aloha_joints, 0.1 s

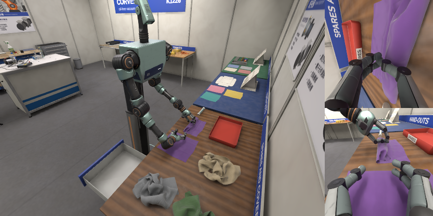R joints 10 -3 36 75 -75 -42, 363 15 850, 0 95 -31, 100 0 0, 60, tips 0 -39 146, 12 37 146, -12 37 146. L joints -26 -3 87 -4 -12 2, 401 220 842, 76 0 -64, -64 0 -76, 0, tips 0 2 144, 12 -2 147, -12 -3 146. Torso joints 923. Base. Camera 744 -845 1716, -46 70 -55, 84 54 -2
[-0.445, -0.049, 1.519, -0.074, -0.203, 0.027, 0.00, 0.000, 0.002, 0.144, 0.012, -0.002, 0.147, -0.012, -0.003, 0.146, 0.177, -0.050, 0.633, 1.306, -1.317, -0.727, 0.47, 0.000, -0.039, 0.146, 0.012, 0.037, 0.146, -0.012, 0.037, 0.146, 0.923, 0.000, 0.000, 0.000]

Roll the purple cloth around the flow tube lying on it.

[-0.430, -0.049, 1.502, -0.077, -0.198, 0.030, 0.00, 0.000, -0.006, 0.140, 0.012, 0.009, 0.142, -0.012, 0.005, 0.142, 0.179, -0.051, 0.630, 1.306, -1.317, -0.727, 0.48, 0.000, -0.039, 0.146, 0.012, 0.038, 0.146, -0.012, 0.037, 0.146, 0.922, 0.000, 0.000, 0.000]
